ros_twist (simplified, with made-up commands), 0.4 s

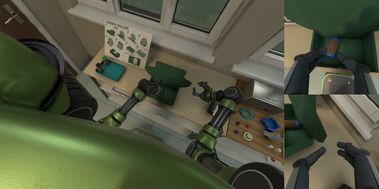R 572 -162 187, 63 44 -64, 76 -48 43, 28, tips 0 -23 146, 12 22 147, -12 22 147. L 474 83 138, 54 11 -83, 1 -99 -13, 25, tips 0 22 145, 12 -20 147, -12 -21 147. Base. Camera 85 25 909, 35 17 -92, 43 -90 0

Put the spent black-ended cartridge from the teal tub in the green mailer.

right_twist: {linear: {x: 0.000, y: 0.000, z: 0.000}, angular: {x: 0.00, y: 0.00, z: 0.00}}
right_gripper: {position: 0.028}
right_thumb: {thumb_x: 0.000, thumb_y: 0.000, thumb_z: 0.000}
right_index: {index_x: 0.000, index_y: 0.000, index_z: 0.000}
right_middle: {middle_x: 0.000, middle_y: 0.000, middle_z: 0.000}
left_twist: {linear: {x: -0.022, y: 0.287, z: -0.001}, angular: {x: 1.18, y: 0.20, z: -0.75}}
left_gripper: {position: 0.055}
left_thumb: {thumb_x: 0.000, thumb_y: 0.030, thumb_z: 0.000}
left_index: {index_x: 0.000, index_y: -0.030, index_z: 0.000}
left_middle: {middle_x: 0.000, middle_y: -0.028, middle_z: 0.000}
cmd_vel: {linear: {x: 0.000, y: 0.000}, angular: {z: 0.000}}
